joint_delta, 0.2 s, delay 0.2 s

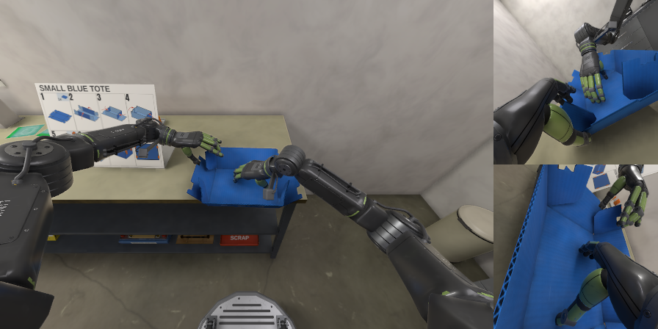R joints 48 26 -54 103 51 -70 -8, 484 -22 9, 14 -5 -99, 43 90 2, 96, tips 15 -22 117, 21 116 118, 4 116 120, -12 117 116, -28 114 96. L joints 88 34 -115 51 0 73 74, 557 139 80, -4 -54 -84, 4 84 -54, 78, tips 15 -1 124, 21 -103 125, 4 -85 125, -12 -85 121, -28 -105 102. Torso joints 370. Base. Head 0 46. Camera 101 1 520, 70 0 -72, 0 -100 0

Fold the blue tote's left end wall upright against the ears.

R489502498495496511498500t505507503i500500500m500499501r500499500l500500500 L546492457541471453533496t500500500i500499499m500508500r500508500l500499500 T499 B500500500
